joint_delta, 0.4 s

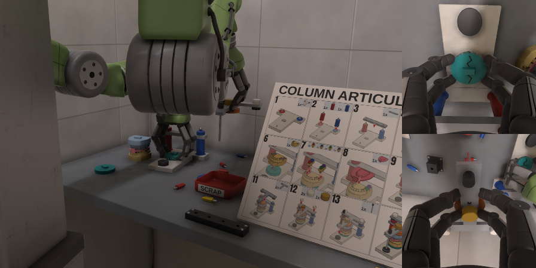R joints -6 -6 80 48 124 137 50, 576 -162 191, 26 -4 -97, 13 99 0, 22, tips 18 -18 146, 18 20 146, -18 19 146, -18 -18 146. L joints -21 34 23 40 140 119 63, 609 -3 30, 0 0 -100, 13 99 0, 40, tips 19 28 146, 18 -28 146, -18 -28 146, -18 28 146. Torso joints 748. Base. Camera -383 -356 364, 93 26 -25, 27 -96 1

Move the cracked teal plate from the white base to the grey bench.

R499496504503499501500485t500521490i500467483m500468484r500529485 L499456557527463563464485t500492498i500511497m500511497r500490498 B500500500
